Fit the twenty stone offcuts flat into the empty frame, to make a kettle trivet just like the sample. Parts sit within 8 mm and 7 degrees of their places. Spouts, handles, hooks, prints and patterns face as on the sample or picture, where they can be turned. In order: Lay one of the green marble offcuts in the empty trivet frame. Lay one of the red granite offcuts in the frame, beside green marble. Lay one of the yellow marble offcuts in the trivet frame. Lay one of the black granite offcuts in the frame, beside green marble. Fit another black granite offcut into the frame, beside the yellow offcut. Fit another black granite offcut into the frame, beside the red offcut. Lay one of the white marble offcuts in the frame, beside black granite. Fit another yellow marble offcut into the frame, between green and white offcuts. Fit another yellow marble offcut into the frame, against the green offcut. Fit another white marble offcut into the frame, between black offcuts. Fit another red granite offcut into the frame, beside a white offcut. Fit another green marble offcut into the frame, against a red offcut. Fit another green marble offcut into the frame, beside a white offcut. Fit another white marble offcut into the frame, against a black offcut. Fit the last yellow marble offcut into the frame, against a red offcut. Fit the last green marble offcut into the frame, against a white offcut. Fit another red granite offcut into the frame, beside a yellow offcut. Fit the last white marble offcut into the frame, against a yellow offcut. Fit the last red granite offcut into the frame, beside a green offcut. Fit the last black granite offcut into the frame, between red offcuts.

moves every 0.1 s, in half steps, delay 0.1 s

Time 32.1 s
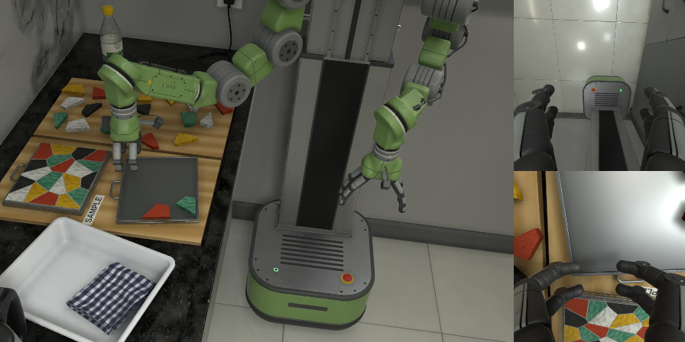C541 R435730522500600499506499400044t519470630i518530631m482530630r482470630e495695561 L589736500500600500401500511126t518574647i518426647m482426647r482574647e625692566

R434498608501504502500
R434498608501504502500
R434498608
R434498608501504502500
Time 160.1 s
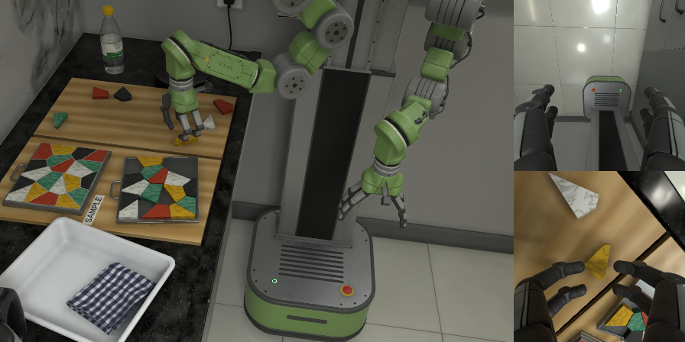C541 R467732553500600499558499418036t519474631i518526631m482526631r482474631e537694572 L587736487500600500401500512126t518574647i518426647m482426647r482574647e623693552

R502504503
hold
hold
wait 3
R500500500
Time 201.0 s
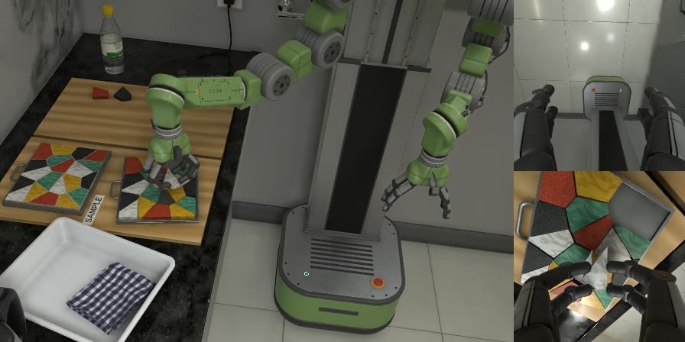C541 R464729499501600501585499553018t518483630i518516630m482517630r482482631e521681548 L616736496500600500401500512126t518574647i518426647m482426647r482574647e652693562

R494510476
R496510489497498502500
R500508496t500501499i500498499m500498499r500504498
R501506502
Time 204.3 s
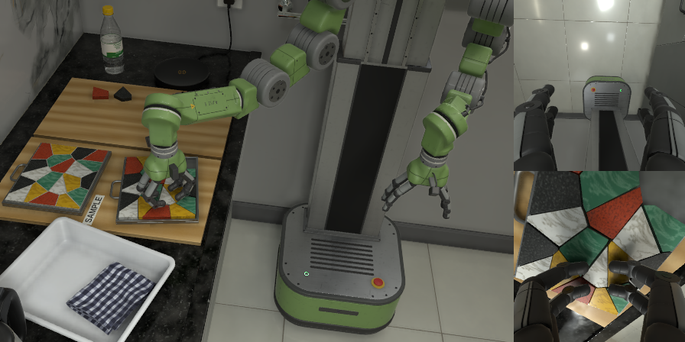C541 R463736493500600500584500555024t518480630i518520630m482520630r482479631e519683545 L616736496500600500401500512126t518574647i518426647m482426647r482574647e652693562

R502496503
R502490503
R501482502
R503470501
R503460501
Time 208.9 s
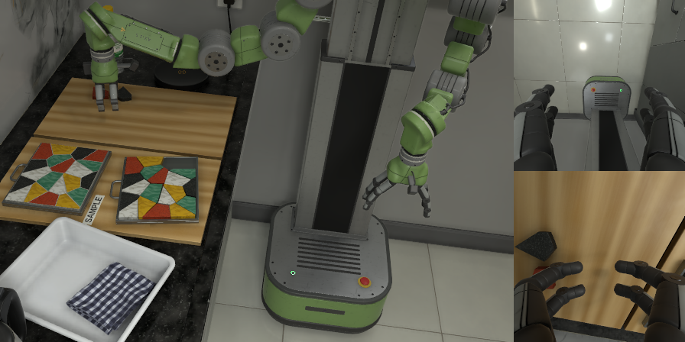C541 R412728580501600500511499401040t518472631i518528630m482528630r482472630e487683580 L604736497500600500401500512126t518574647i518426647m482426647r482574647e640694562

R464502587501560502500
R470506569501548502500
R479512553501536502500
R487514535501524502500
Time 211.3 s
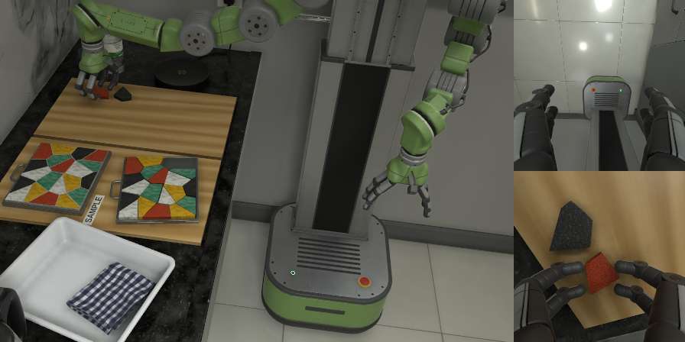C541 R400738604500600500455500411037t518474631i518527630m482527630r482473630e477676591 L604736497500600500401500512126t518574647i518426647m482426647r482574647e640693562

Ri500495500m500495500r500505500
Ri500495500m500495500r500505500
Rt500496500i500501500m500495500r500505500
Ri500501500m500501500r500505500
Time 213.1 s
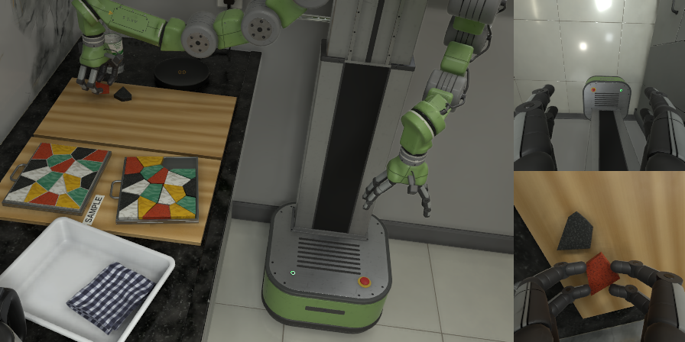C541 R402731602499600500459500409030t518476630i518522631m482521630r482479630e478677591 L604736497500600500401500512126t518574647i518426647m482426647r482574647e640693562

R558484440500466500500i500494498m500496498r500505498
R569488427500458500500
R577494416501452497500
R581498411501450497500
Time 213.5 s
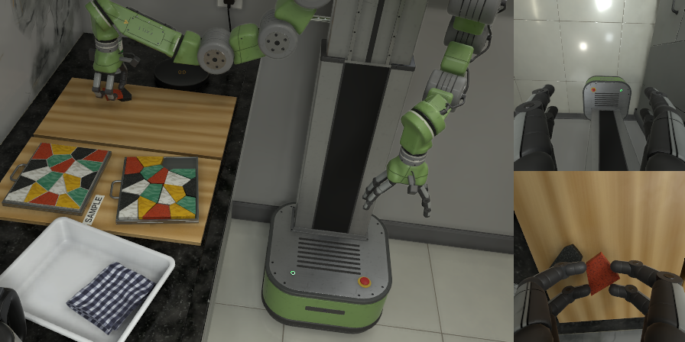C541 R415728588498600500485500401030t518476630i518522631m482521630r482479630e489685584 L604736497500600500401500512126t518574647i518426647m482426647r482574647e640693562

R584500409499450498500
R584500409499448498500
R584500409501448497500
R584500409501448497500
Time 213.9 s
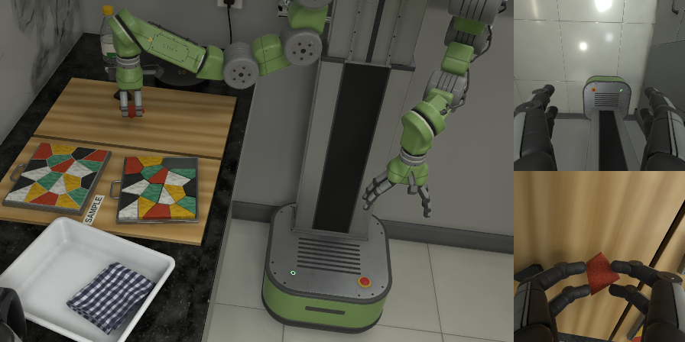C541 R433728569498600500523501403030t518476630i518522631m482521630r482479630e504691577 L604736497500600500401500512126t518574647i518426647m482426647r482574647e640693562

R584500409499448498500
R584502409499448498500
R584502409499448498500
R583500410499450498500
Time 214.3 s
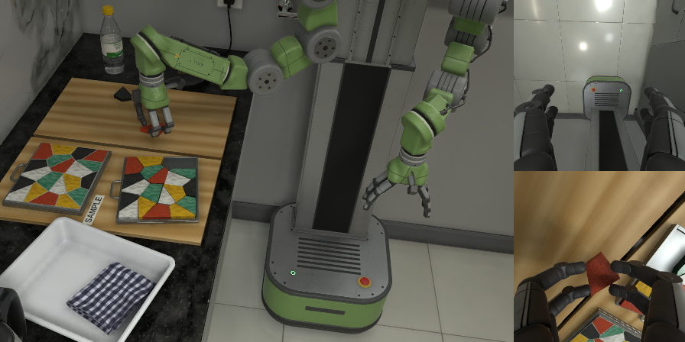C541 R450728549498600500557501418030t518476630i518522631m482521630r482479630e518692572 L604736497500600500401500512126t518574647i518426647m482426647r482574647e640693562

R576498419501454497500
R567500428501458497500
R556500441499466498500
R545500457497474499500
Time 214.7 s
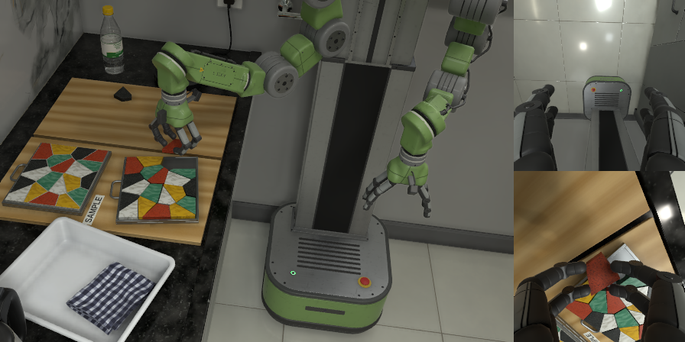C541 R465728532499600501581501441030t518476630i518522631m482521630r482479630e527692569 L604736496500600500401500512126t518574647i518426647m482426647r482574647e640693562

R530504472497482499500
R518512483499488498500
R510512490
R507510496499498498500
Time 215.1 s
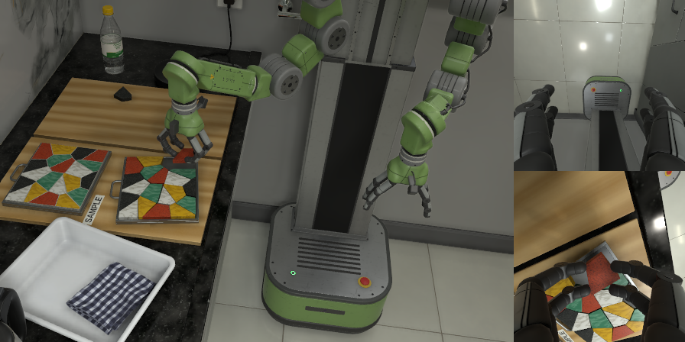C541 R471730526499600500587501451030t518476630i518522631m482521630r482479630e530693569 L604736497500600500401500512126t518574647i518426647m482426647r482574647e640693562

R503506501
R501502502
hold
hold
hold
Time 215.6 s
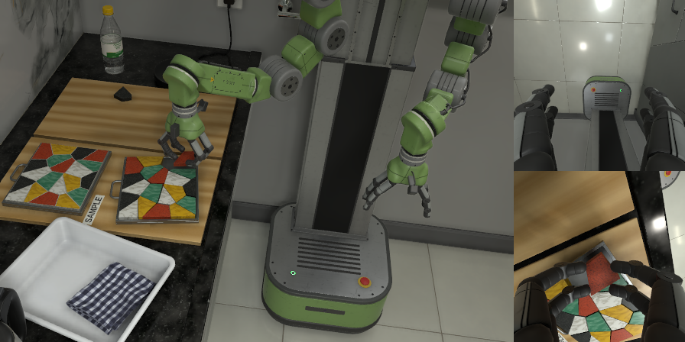C541 R471732525500600500587500452030t518476630i518522631m482521630r482479630e530694569 L604736496500600500401500512126t518574647i518426647m482426647r482574647e640693562

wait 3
R502498503
hold
hold
R501498502
hold
R502500503501502502500
R505504504501506502500
R505506504
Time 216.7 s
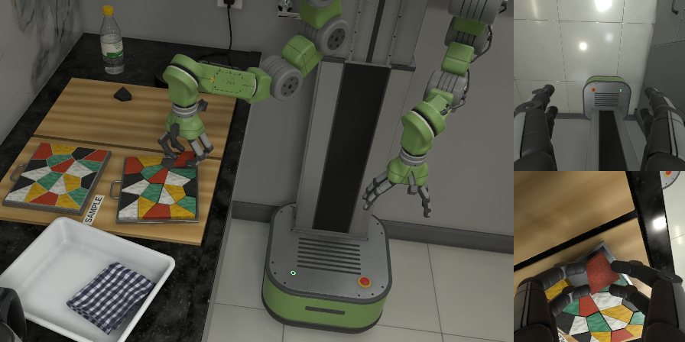C541 R471732526499600500587501450030t518476630i518522631m482521630r482479630e530695569 L604736496500600500401500512126t518574647i518426647m482426647r482574647e640693562

R502506503e503498501
R501508502e503496501
R503510501e504500503
R503510501e503500501
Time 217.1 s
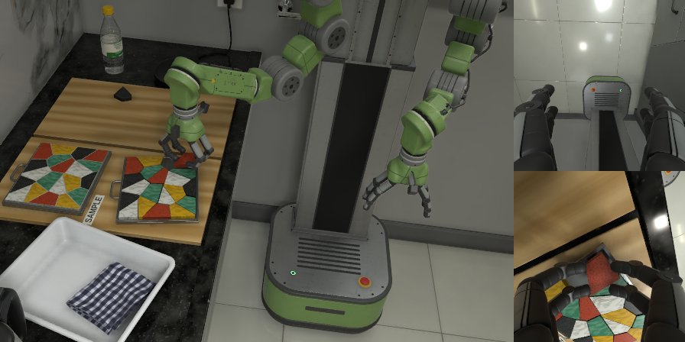C541 R471734526499600500586501449030t518476630i518522631m482521630r482479630e531695569 L604736496500600500401500512126t518574647i518426647m482426647r482574647e640693562

R503506501i500495498m500498499r500503499e504496503 Le500502500
R504502503t500501500i500498500m500499500r500501500
R502500503t500499500i500501500m500501500r500499500
Rt500498500i500502500m500502500r500498500 L501498502
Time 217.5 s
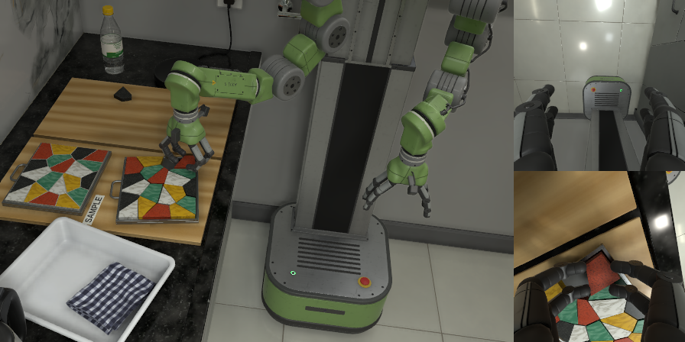C541 R472736526499600501586501449030t518476631i518522631m482521630r482479630e532694570 L604736497500600500401500512126t518574647i518426647m482426647r482574647e640693562

R501498502t500497500i500503500m500503500r500497500
Ri500503500m500504500r500496500
Rt500499500
Rr500497500
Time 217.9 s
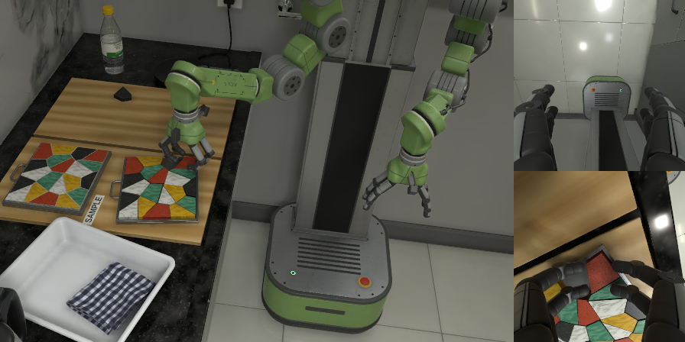C541 R472736526499600500586501449035t518474630i518525631m482523630r482477630e532694570 L604736497500600500401500512126t518574647i518426647m482426647r482574647e640693562

hold
Rm500501500r500499500
Rt500501500
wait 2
R501494502
R501486502
R497482511500498500500
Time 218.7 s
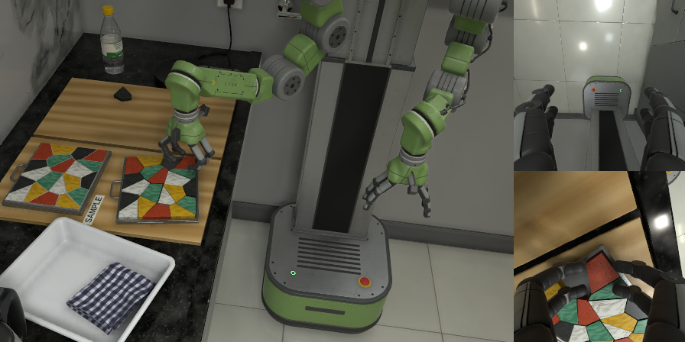C541 R472735526499600500586501449035t518474630i518526631m482526630r482474630e532694570 L604736497500600500401500512126t518574647i518426647m482426647r482574647e640693562

R488478523500492500500t500497500i500503499m500503500r500497500
R477480536500482500500t500493500i500506499m500507500r500494500
R468482553500474500500i500506500
R453488572500466500500
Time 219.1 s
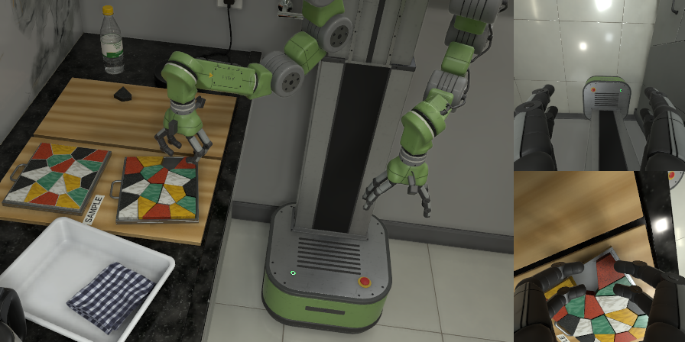C541 R469731530499600500589501455040t518472630i518528630m482528630r482472631e531691570 L604736497500600500401500512126t518574647i518426647m482426647r482574647e640693562

R442492585500460500500
R435498596500454500500
R431498603501450502500
R428498605501448502500
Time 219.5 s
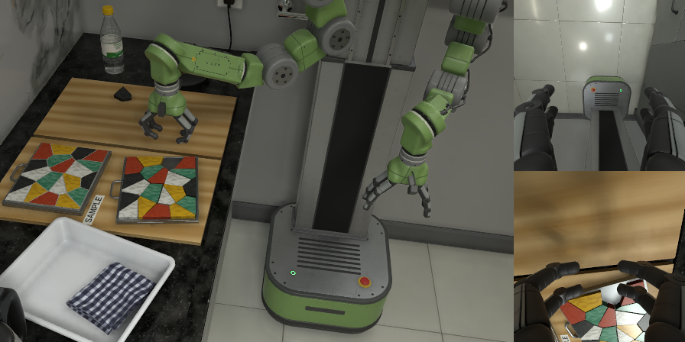C541 R455730550500600499599499488048t518467630i518532631m482532630r482468631e525687574 L604736497500600500401500512126t518574647i518426647m482426647r482574647e640693562

R429498606501448502500
R429496606502448503500
R429496606502448503500
R428498605501450502500
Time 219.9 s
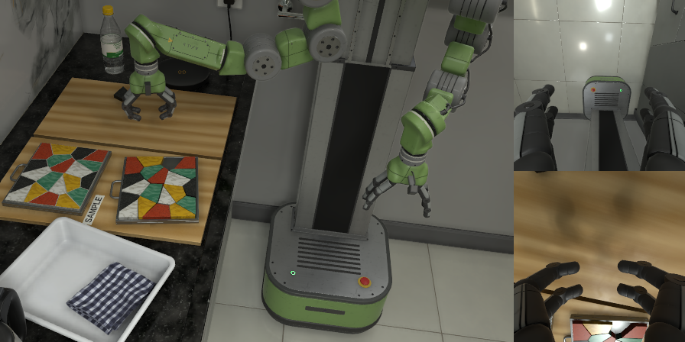C541 R441730570500600499598500522048t518467630i518532631m482533630r482468631e516683577 L604736497500600500401500512126t518574647i518426647m482426647r482574647e640693562

R430498604501450502500
R437496593502454503500
R446498579502460503500
R457504563501470502500
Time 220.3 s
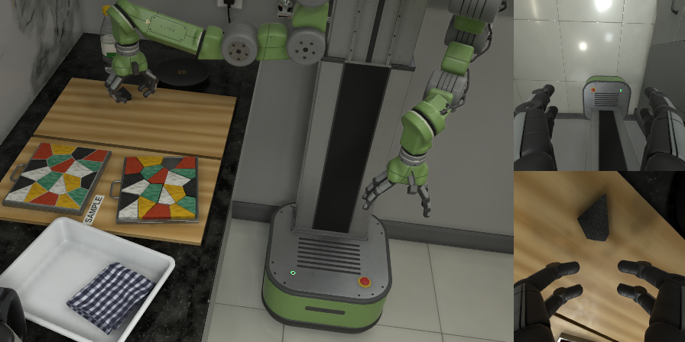C541 R426730592500600499584500555048t518467630i518532631m482533630r482468631e502677584 L604736497500600500401500512126t518574647i518426647m482426647r482574647e640693562

R467508548501476502500
R480510530502484503500
R489510518502490503500
R496506509501496502500
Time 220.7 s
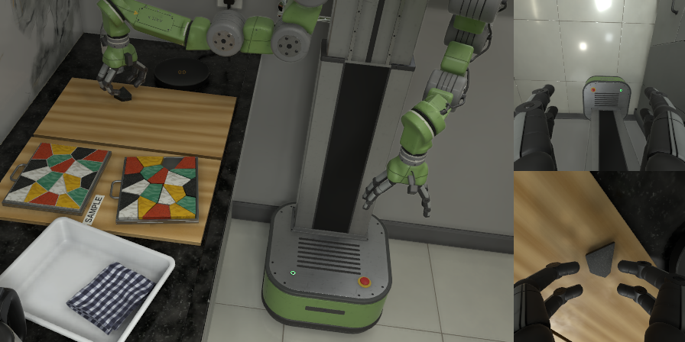C541 R418732603500600500571500570048t518467630i518532631m482533630r482468631e494674589 L604736497500600500401500512126t518574647i518426647m482426647r482574647e640693562

R499502503
hold
hold
hold
hold
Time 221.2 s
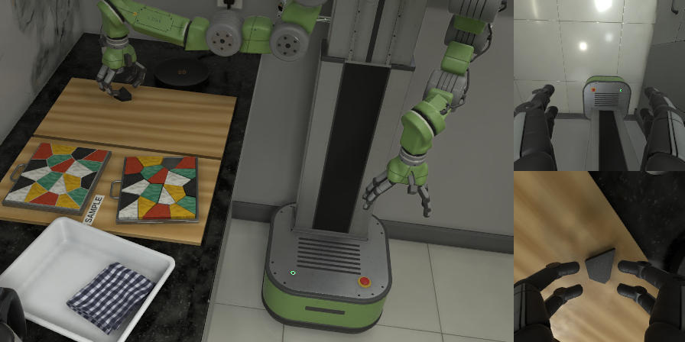C541 R418733604499600500571500571048t518467630i518532631m482533630r482468631e494674589 L604736497500600500401500512126t518574647i518426647m482426647r482574647e640693562

hold
R503498498
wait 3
R501504502
R503512501
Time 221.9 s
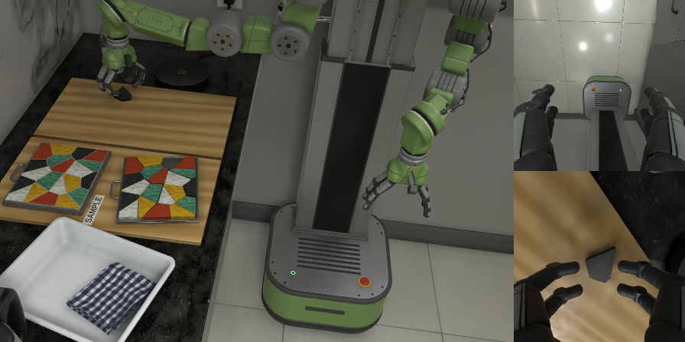C541 R418733603499600500571500571048t518467630i518532631m482533630r482468631e494675589 L604736497500600500401500512126t518574647i518426647m482426647r482574647e640693562

R503518501
R503520501
R501514502
R503510501500502500500t500503500i500498500m500497500r500503500
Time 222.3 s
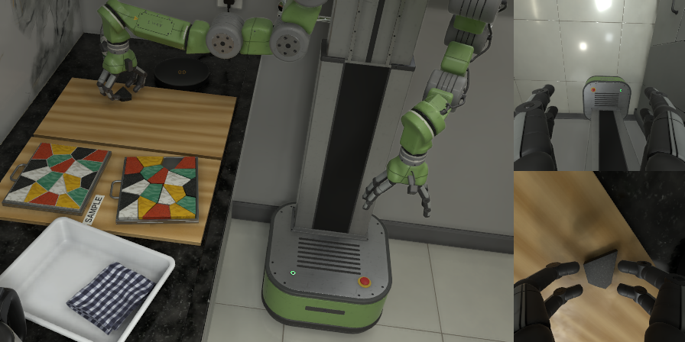C541 R418737603500600500571500571048t518467630i518532631m482533630r482468631e494676589 L604736497500600500401500512126t518574647i518426647m482426647r482574647e640693562

Rt500505500i500495500m500494500r500505500
Rm500495500
Rt500505500i500495500m500495500r500505500
Rt500503500i500495500m500495500r500505500
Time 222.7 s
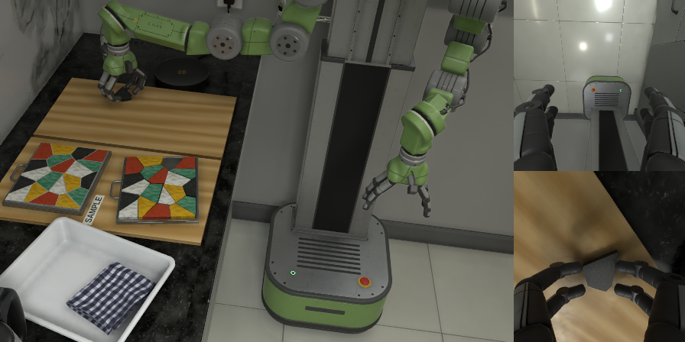C541 R418738603500600500571500570040t518472631i518528631m482528630r482472631e494677589 L604736497500600500401500512126t518574647i518426647m482426647r482574647e640693562

Rt501500500i500500499m500495500r500505500
Rt500500499i500500499m500495500r500505500
Rm500495500r500505500
Rm500495500r500505500
Rt500502500i500497500m500497499r500503499
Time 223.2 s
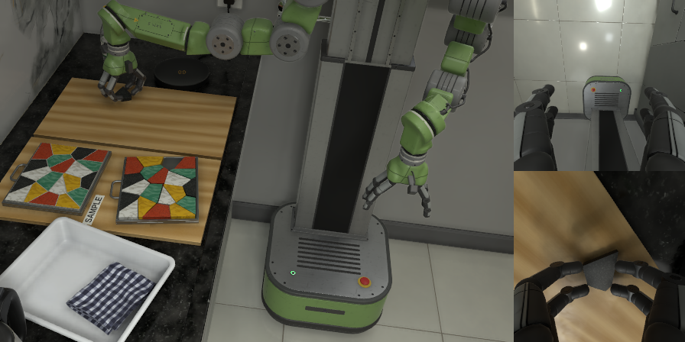C541 R418738603500600500571500570040t518472630i518528630m482523631r482478631e494677589 L604736497500600500401500512126t518574647i518426647m482426647r482574647e640693562

Rt500504499i500494498m500494497r500506497
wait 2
R501496502
R501490502
R500482500
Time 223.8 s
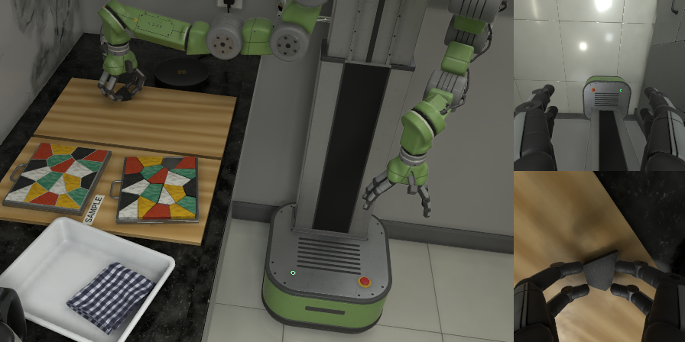C541 R418738603500600500571500570040t518472631i518528630m482523631r482478631e494677589 L604736497500600500401500512126t518574647i518426647m482426647r482574647e640693562

R503476498
R509472491500504500500
R514470483500508500500
R521472468500514500500
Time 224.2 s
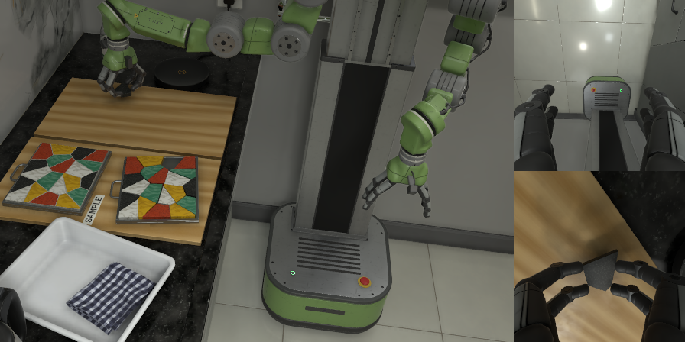C541 R419732601499600500573500568040t518472631i518528630m482523631r482478631e496675588 L604736497500600500401500512126t518574647i518426647m482426647r482574647e640693562

R530478451500520500500
R540484432499528498500
R548490418499534498500
R554494408500538500500
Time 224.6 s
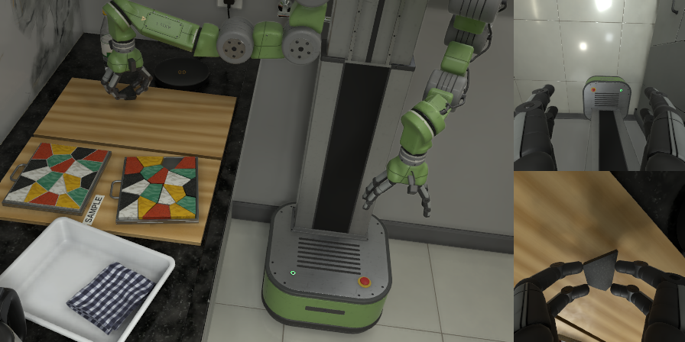C541 R426729590499600500583500555040t518472631i518528630m482523631r482478631e501677584 L604736497500600500401500512126t518574647i518426647m482426647r482574647e640693562

R557498401500542500500
R560500398499542498500
R559500401497542499500
R559500401497542499500
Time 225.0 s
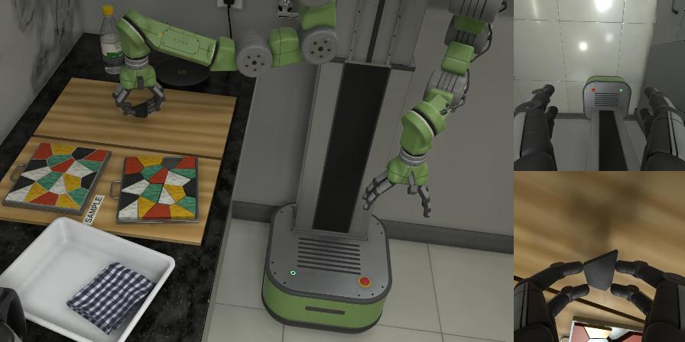C541 R438728568499600501596501528040t518472631i518528630m482523631r482478631e512682577 L604736497500600500401500512126t518574647i518426647m482426647r482574647e640693562

R558498399499542498500
R558498399499544498500
R559500401499542498500
R555500410497538499500
